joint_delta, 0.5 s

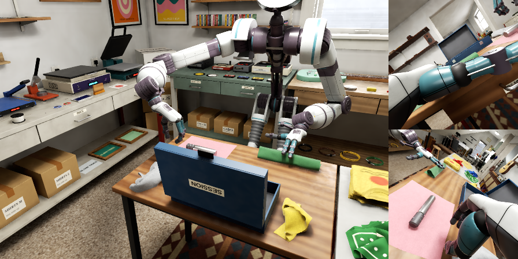R joints 86 56 -67 86 107 -70 -63, 733 -299 918, 0 0 -100, 11 99 0, 44, tips 21 26 153, 30 90 155, 6 90 154. L joints -9 22 -12 135 -25 -39 39, 470 189 772, 50 0 -87, -87 1 -50, 119, tips 154 -2 40, 37 -177 120, 6 -186 129. Torso joints 475. Base. Camera 1655 294 1456, -80 -42 -42, -45 89 -2

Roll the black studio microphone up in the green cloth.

R500500500500500500500501t500500500i500500500m500500500 L477490505505485514503499t500500500i500498498m500500500 B500500500
